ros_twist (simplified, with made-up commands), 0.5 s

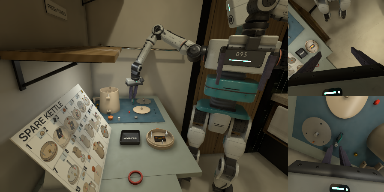R 102 -661 852, -15 -20 -97, 80 -59 0, 26. L 439 -37 1137, 0 0 -100, 0 100 0, 128. Base. Camera 1043 -163 1261, -86 -36 -35, -40 91 5

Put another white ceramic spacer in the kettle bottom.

right_twist: {linear: {x: 0.001, y: 0.006, z: -0.023}, angular: {x: 0.00, y: 0.00, z: 0.00}}
right_gripper: {position: 0.026}
left_twist: {linear: {x: 0.000, y: 0.000, z: 0.000}, angular: {x: 0.00, y: 0.00, z: 0.00}}
left_gripper: {position: 0.128}
cmd_vel: {linear: {x: 0.000, y: 0.000}, angular: {z: 0.000}}
